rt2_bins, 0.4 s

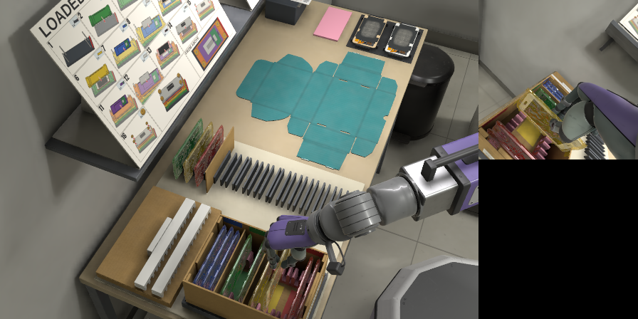R 402 537 185, 4 4 -100, 90 44 6, 4, tips 15 39 121, 23 59 122, 7 56 123, -8 28 64, -17 31 56. Base. Camera 90 1018 1205, 42 -48 -77, -76 -65 0

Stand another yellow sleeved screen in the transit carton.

0 128 128 96 128 128 128 255 128 128 128 128 128 128 128 128 128 128 128 128 128 128 128 128 128 128
